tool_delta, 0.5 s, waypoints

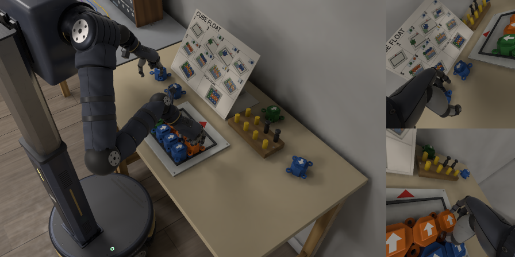R -5 1032 883, 1 100 1, 98 -1 -18, 34, tips 15 13 124, 15 79 125, 6 45 64, -10 42 57, -22 41 52. L -180 998 1239, 0 100 0, -100 0 -10, 41, tips 15 -8 124, 15 -85 126, 6 -43 74, -10 -40 66, -22 -39 59. Camera 1089, 0 74 68, 100 0 0

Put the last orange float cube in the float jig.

R500500484501499500508t500495500i500506500m500500501r500499500l500500500 Lt500499500i500500500m500500500r500500500l500500500
